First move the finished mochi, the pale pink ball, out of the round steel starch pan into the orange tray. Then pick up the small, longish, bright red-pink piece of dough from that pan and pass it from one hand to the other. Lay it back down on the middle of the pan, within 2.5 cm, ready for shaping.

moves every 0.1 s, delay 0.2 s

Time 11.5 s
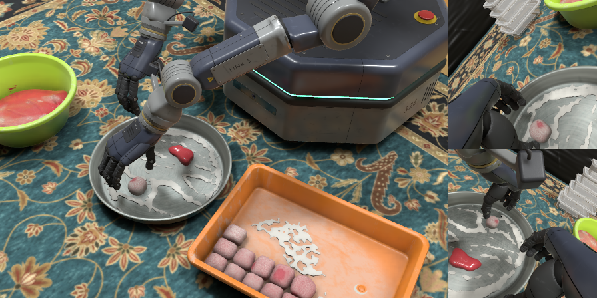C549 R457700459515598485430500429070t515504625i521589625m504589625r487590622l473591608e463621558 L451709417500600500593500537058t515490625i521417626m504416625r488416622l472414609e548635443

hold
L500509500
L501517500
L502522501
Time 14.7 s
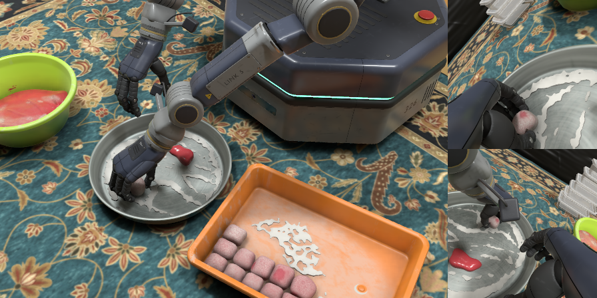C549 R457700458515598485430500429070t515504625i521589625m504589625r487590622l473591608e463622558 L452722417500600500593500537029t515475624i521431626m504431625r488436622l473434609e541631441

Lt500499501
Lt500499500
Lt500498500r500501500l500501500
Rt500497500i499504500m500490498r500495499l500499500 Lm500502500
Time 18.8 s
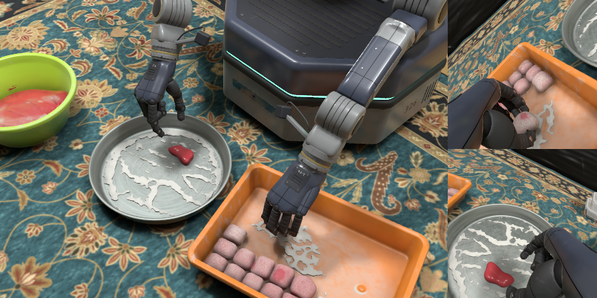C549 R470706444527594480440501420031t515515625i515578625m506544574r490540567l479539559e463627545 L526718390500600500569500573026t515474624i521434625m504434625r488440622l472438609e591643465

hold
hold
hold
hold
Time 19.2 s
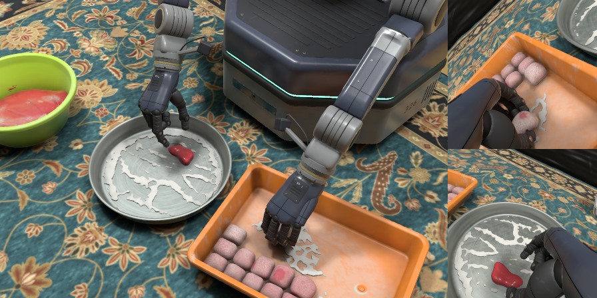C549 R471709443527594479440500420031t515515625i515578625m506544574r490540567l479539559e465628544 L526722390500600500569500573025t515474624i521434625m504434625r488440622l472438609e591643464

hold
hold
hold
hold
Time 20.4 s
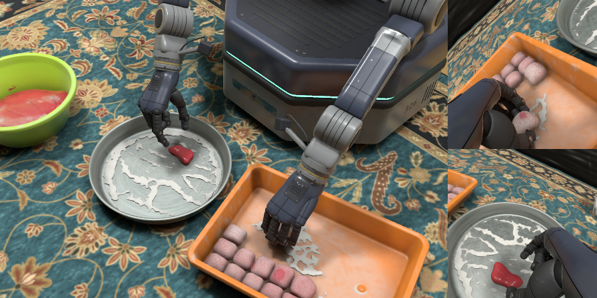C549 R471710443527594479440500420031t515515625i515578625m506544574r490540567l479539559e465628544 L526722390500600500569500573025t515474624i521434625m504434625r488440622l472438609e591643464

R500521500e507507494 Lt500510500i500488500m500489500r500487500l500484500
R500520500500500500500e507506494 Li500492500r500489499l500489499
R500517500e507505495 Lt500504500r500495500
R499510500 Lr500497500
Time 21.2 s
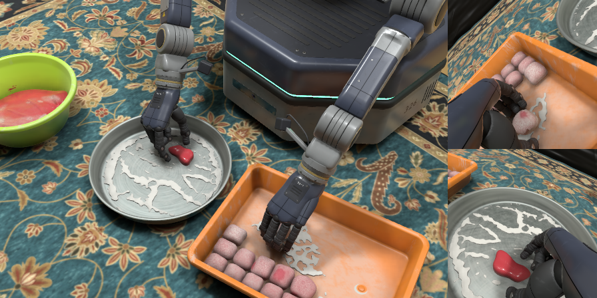C549 R471722443527594480440500420031t515515625i515578625m506544574r490540567l479539559e470632540 L527722391500600500569500573050t515486624i521421625m504421625r488420622l472418609e591643464

Rt500503500i500497500 L500490500t500502500i500498500m500498500r500498500l500498500
Rt500511500i500489500 L500478500t500510500i500490500m500489500r500489500l501491500
Rt500513500i500488500 L499466500t500515500i500486500m500485500r500485500l500487498
Rt499512500i500487500 L498458501t500512500i500489500
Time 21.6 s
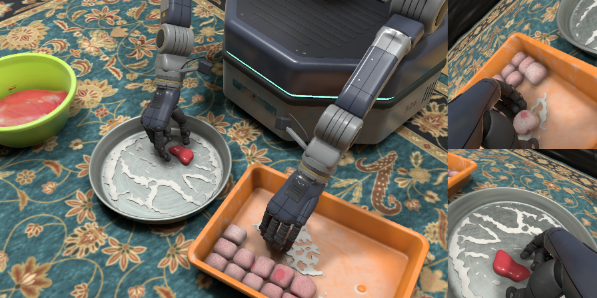C549 R471722443527594480440500420029t515516625i515576625m506544574r490540567l479539559e470632540 L527718390500600500569500573052t515487624i521419625m504420625r488419622l472416609e592643466

Rt499510500i500494500 L496456502
Rt499505500i500495500 L494458503
R500502499 L494467504
Rt500505498i501493498m500500499r500500498l500500499 L494478504
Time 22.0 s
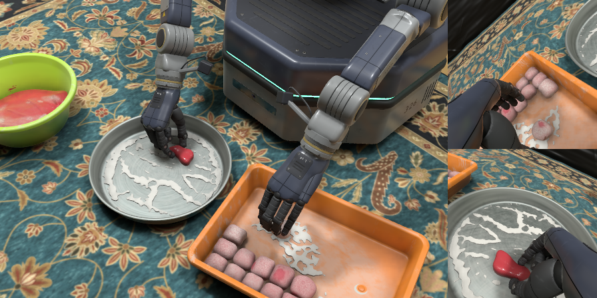C549 R471721443527594480440500420010t516529625i515564626m506544574r490540567l479539559e470632540 L525700391500600499568501573079t515501624i521406626m504406625r488405622l472405607e595642468

Rt500506498i501493498m500500498r500500497l500500498 L496490502
Rm500500497r500500497 L499497501
Rm500500497r500500497l500501498
R500501500r500501498 L500501500
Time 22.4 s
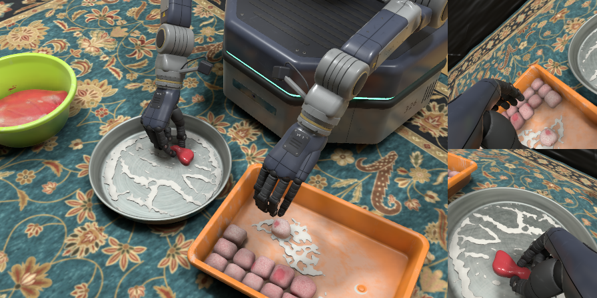C549 R471722443527594480440500420006t516531624i516560625m506544573r490540565l479539558e470632539 L523692392500600500568500573080t515501624i521406626m504406625r488405622l472405607e595642468

hold
Rm500500499
Rr500500499l500500499
hold
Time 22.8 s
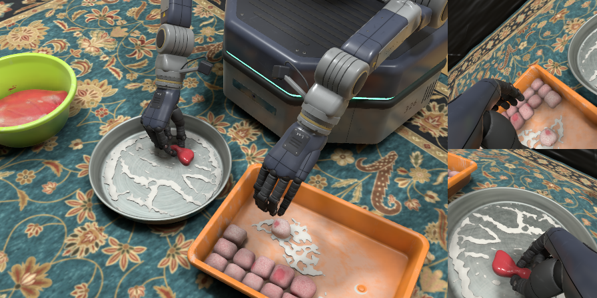C549 R471722443527594480440500420004t516532624i516559625m506544570r490541562l479540556e470632540 L523692392500600500569500573080t515501624i521406626m504406625r488405622l472405607e595642468

hold
Li499499500m500501500
Lt500503500i498496500m500516496r500508500l501502501
Lt500507499i496492499m501536482r500531491l503523503
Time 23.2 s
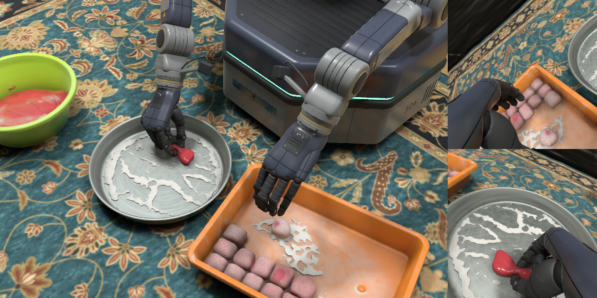C549 R471722443527594480440500420004t516532624i516558625m506544570r490541561l478540555e470632540 L523692392500600500569500573080t515501624i521406626m504406625r488405622l472405607e595642468

Lt500510499i495491498m502545460r502552464l506549490
Lt500508499i496493499m502530457r503542449l507552463
Lm501512471r502519462l503528453
Ll500507468
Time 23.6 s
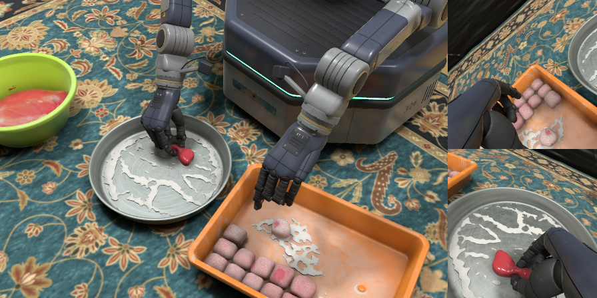C549 R471722443527594480440500420004t516532624i516558625m506544570r490541561l478540555e470632540 L523692392500600500569500573072t515511623i516395624m506454587r489458587l478456594e595642468

Lm500501496l500499488
Lr500500495l501499496
R500498499 L498501501501500501500t500495501i500506501l501499497
R500490499 L493501503504500503500t500489501i500512501l500499498
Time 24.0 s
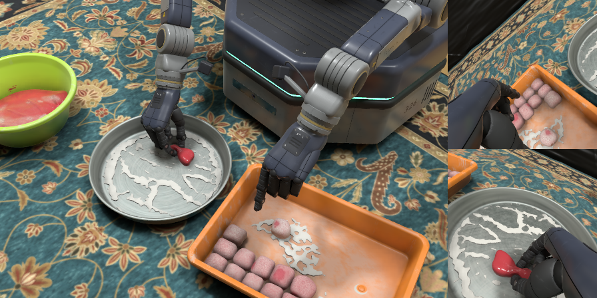C549 R471722443527594480440500420003t516533624i516558625m506544570r490541561l478540555e470632540 L523692392500600500569500573071t515512623i515396624m506456575r490460571l479462562e595642468

R499481498499500499500 L487501505507501506500t500488501i500511500
R496473496498502498500 L481502507509501510500t500487500i500507499
R494470491497504496500 L476502508511501512500t500488500i500509499
R491472485494506493500 L474502509513501512500t500488500i500505500
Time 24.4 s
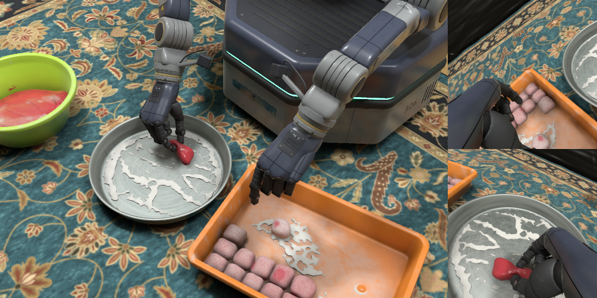C549 R470714442528593478439500421003t515533624i516558625m506544570r490541561l478540555e466629542 L517692395491599509569500572050t515498624i515410625m506456574r490460566l479461560e593643466

R488475481492508492500 L474503510513501513500t500497500i500505500m500500499r500499499l500500499
R487478480492509492500 L474503510513501513500m501500500l501500500
R489481482493507492500 L474503510513501513500t500500499i500502500m500501500
R492486486494505494500 L474503510513501513500t500496500i500503500m500500498r500500499l500500499
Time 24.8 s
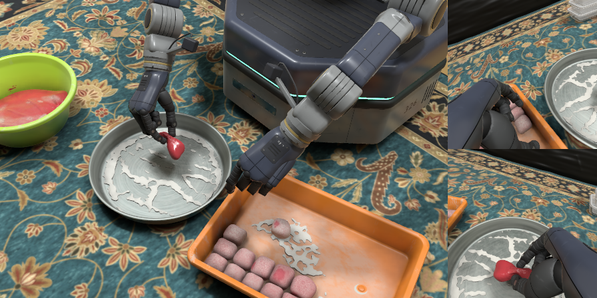C549 R466702434535587465431499428003t515533624i516558625m506544570r490541561l478540555e463627542 L505693400473592528571499571039t515490624i515416625m506456574r490460566l479461559e588644462

R494491491496504496500 L474503510512501513500t500497500m499500500r500500501l500500501
L473503509512501513500t500497500i500505500m500499500r500500499l500500499
R499500499499501500500 L473504511513502513500t500501500i500501500m500500501r500500501l500500501
L470506515513502513500t500500501
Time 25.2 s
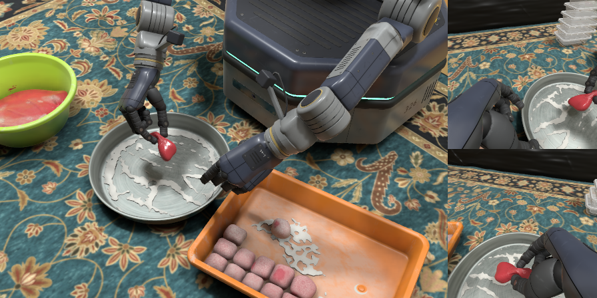C549 R463697429539582458426500432003t515533624i516558625m506544570r490541561l478540555e462626541 L494693404459580543572499570034t515487624i515419625m506457573r490460566l479461559e585644459

L467509519512501512500t500500501
L466513524509500509500t500499500
L469515527505500505500
L476513524502500502500
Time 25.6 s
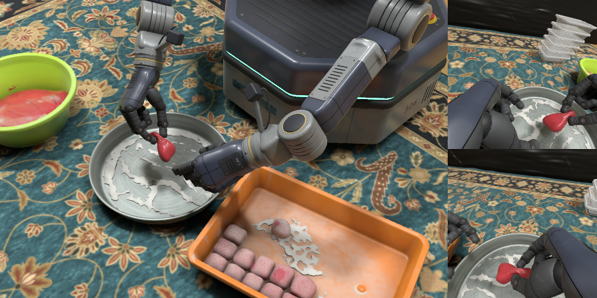C549 R463697429538582458426500433003t515533624i516558625m506544570r490541561l478540555e463627541 L478696413447561559574500568033t515487625i515420625m506456574r490460566l478461560e577644452

L485510517
L493506508
hold
hold
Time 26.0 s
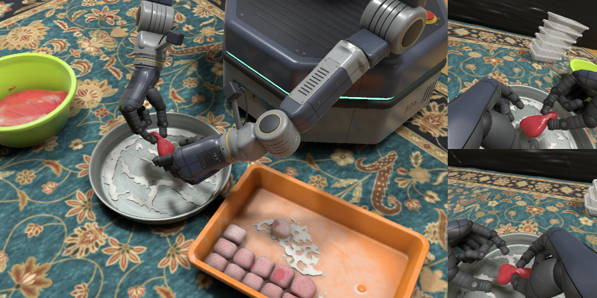C549 R463697429538582458426500433003t515533624i516558625m506544570r490541561l478540555e463627541 L471700421446559560574499568033t515486624i515420625m506456574r490460566l478461560e575644451

hold
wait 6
L498502503498500499500
L495504506496500497500
L494505507495500496500
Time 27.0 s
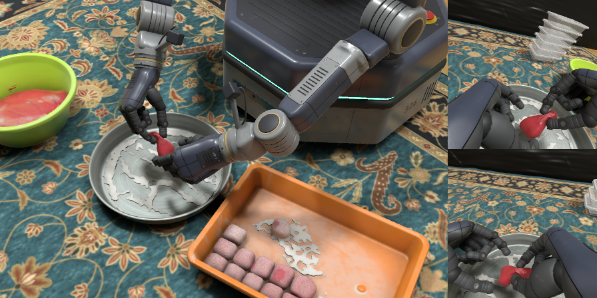C549 R463697429538582458426500433002t515533624i516558625m506544570r490541561l478540555e463627541 L471700421446560559574500568033t515486624i515420625m506456574r490460566l478461560e576644451

L495504507495500496500
L495504507495500496500
L495504505496500497500
L497502503498500498500
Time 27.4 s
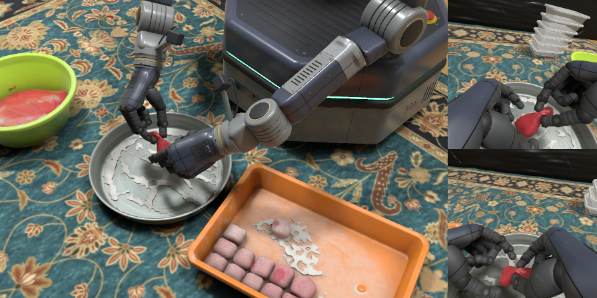C549 R463697429538582458426500433002t515533624i516557625m506544570r490541561l478540555e463627541 L468702424450568554574500568033t515486624i515420625m506456574r490460566l478461560e576644452

hold
hold
hold
hold
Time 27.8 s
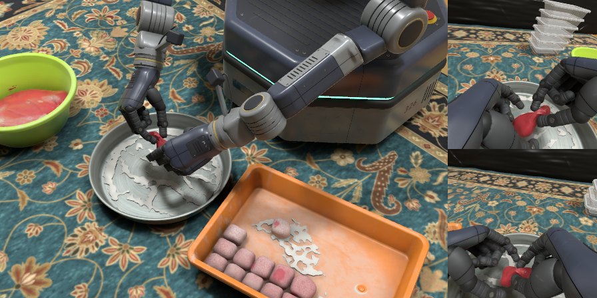C549 R463697429538582458426500433002t515533624i516557625m506544570r490541561l478540555e463627541 L468702425451569553574500568033t515486624i515420625m506456574r490460566l478461560e576644452

hold
L499504501t500497500i500503500
L497506502t500488500i500512500
L498505502i500512500
Lt500489500i500512500
Lt500490500i500512500
Lt500490500i500506500
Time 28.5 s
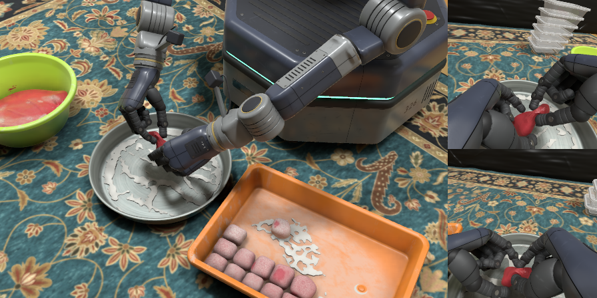C549 R463697429538582458426500433002t515533624i516557625m506544570r490541561l478540555e463627541 L467703426451569553574500568019t515477625i515429625m506457574r490460566l478461560e575644451

Lt500495500i501506500
Lt500498499
Lt500494498i501509498m500500499r500500498l500500498
Lm500500497r500500497l501500497
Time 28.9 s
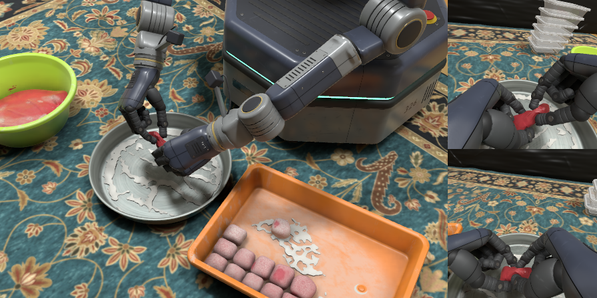C549 R463697429538582458426500433002t515533624i516557625m506544570r490541561l478540555e463627541 L467704426451569553574500568008t515470625i516437626m506457574r490460566l478461560e575644451

Lr500500497
Lm500500497r500500497l501499498
Lt501496499m500500497l500499498
Lr500499498
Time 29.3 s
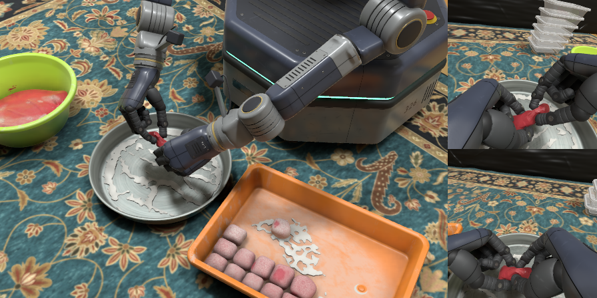C549 R463697429538582458426500433002t515533624i516557625m506544570r490541561l478540555e463627541 L467704426451569553574500568003t515467624i516442625m506456570r490460563l479460556e575644451

hold
Lr500499499
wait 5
R499500500
R499501501t500498500i500503500m500500501r500500501l501500501
R499501501t499490501i499511501m500500502r500500502l500500502
Rt500485501i499517501m500500502
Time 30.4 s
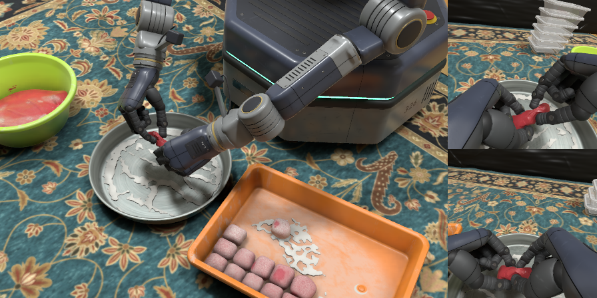C549 R463697429538582458426500433003t515533624i516558624m506544570r490541561l479540556e462627541 L467704426451569553574500568002t515467624i516443625m506456569r490459561l479460555e575644451

Ri499515501m500500502r500500502l500500502
Rt500492500m500500502r500500502
Rm500500502r500500502
R499500502t500499500m500500502r500500502l500499501
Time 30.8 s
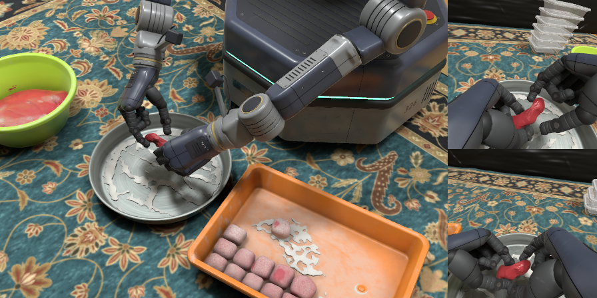C549 R463697430538582458426500433026t515519625i515575626m506544572r490541564l478540558e462627541 L467704426451569553574500568002t515466624i516443625m506456569r490459561l479460555e575644451

R494497507
R488493514 L500502500499500500500
R483489522l501500501 L499502500497500497500
R480486530 L498503501494500494500
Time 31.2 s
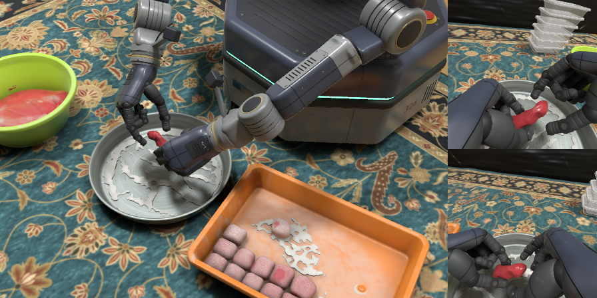C549 R460695433538582458426500433028t515517625i515576626m506544574r490541566l478539559e460624544 L467704426451570553574500568002t515466624i516443625m506456569r490459561l479460555e575644451

R481485535 L497504502491500492500
R484485538 L497505503488500490500
R485484539 L497504503487500489500
R485484540 L497505503487500488500
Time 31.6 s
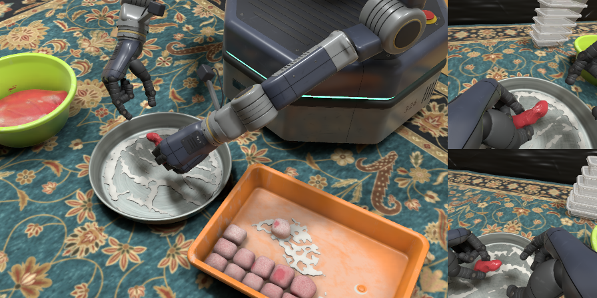C549 R452689447538582457426499433027t515518625i515576626m506544574r490541566l479539560e454613556 L466705426461581543574500568001t515466624i516443625m506456569r490459561l479460555e575644451

R486485538 L497505502487500488500
R487486534 L496505502486500488500
R490489526 L496506503486500488500
R493493518 L497506503487500488500
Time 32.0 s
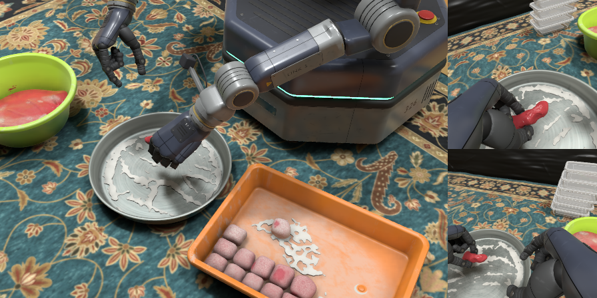C549 R446682464538582457426499433027t515517625i515576626m506544574r490541566l479539560e451598568 L466708427476594526574500567001t515466624i516443625m506456569r490459561l479460555e571644451

R497497509 L497506503487500488500
R499500503 L497505503487500489500
L497504502490500491500
L498503501493500494500
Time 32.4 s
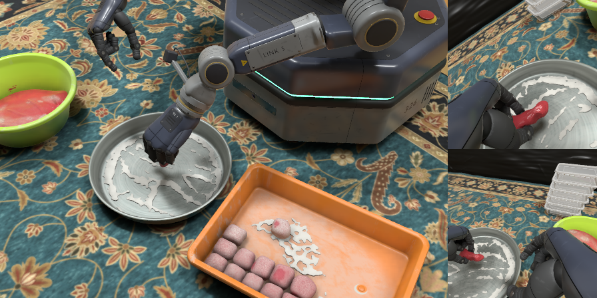C549 R444680469538582457426500433027t515517625i515576626m506544574r490541566l479539560e450593570 L465710428492599509574500567001t515466624i516443625m506456569r490459561l479460555e566643451

R500500500 L499502501496500497500
hold
hold
hold
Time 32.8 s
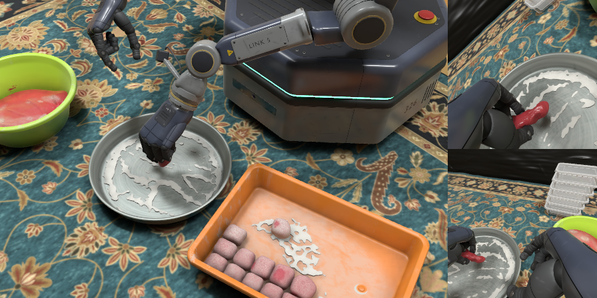C549 R444680469538582458426500433027t515517625i515576626m506544574r490541566l479539560e450593570 L465711428500600500574500568001t515466624i516443625m506456569r490459561l479460555e561642451

hold
L500508499
L501515499
L501518498
L501518498
L501516498
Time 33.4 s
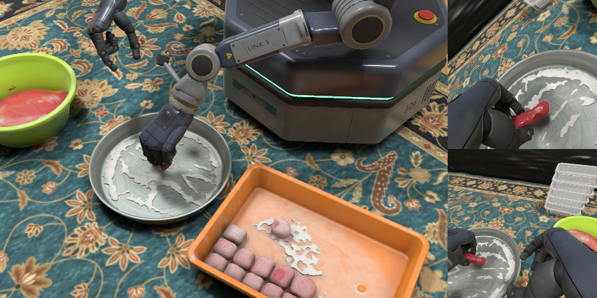C549 R444680469538582458426500433027t515517625i515576626m506544574r490541566l479539560e450593570 L465714427500600500574500567001t515466624i516443625m506456569r490459561l479460555e560641451

L501514499
L500509500
L500504500
hold
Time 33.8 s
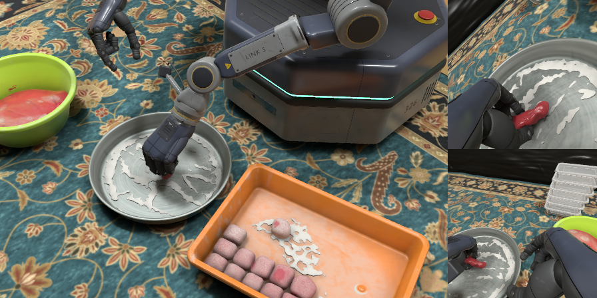C549 R444680469538582458426500433027t515517625i515576626m506544574r490541566l479539560e450593570 L465721427500600501574500568001t515466624i516443625m506456569r490459561l479460555e558641451

hold
hold
hold
hold
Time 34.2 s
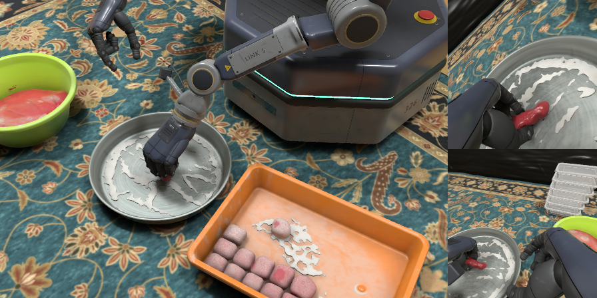C549 R444680469538582458426500433027t515517625i515576626m506544574r490541566l479539560e450593570 L465721427500600500574500567001t515466624i516443625m506456569r490459561l479460555e558641451

hold
L500500500
L500499500t500503500i500495500m500500501r500501501l500500501
Lt500512501i499486501m500500502r500501503l500500502
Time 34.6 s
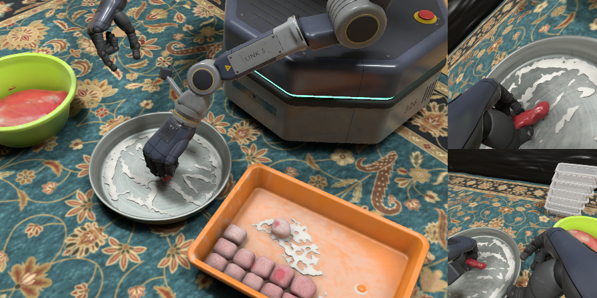C549 R444680469538582458426500433027t515517625i515576626m506544574r490541566l479539560e450593570 L465721427500600500574500567001t515466624i516443625m506456569r490459561l479460555e558641451

Lt500516501i499482501m500500502r500502503l500500503
L500501500i499486500m500500502r500501503l500500502
Lm500500502l500500502
Lm500500503
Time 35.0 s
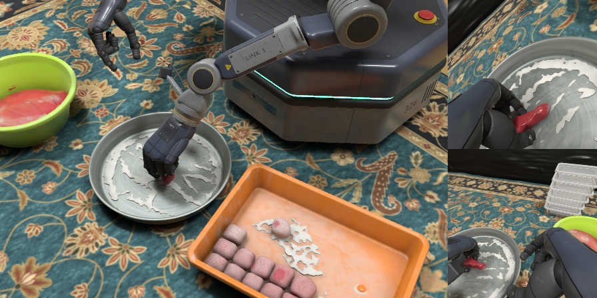C549 R444680469538582458426500433027t515517625i515576626m506544574r490541566l479539560e450593570 L465721427499600500574500568022t515479625i515428626m506456571r490460564l478460558e558641451

L499499500m500500503r500499501l500501501
L499490500
L501479501l501501500
L507469503501503499500
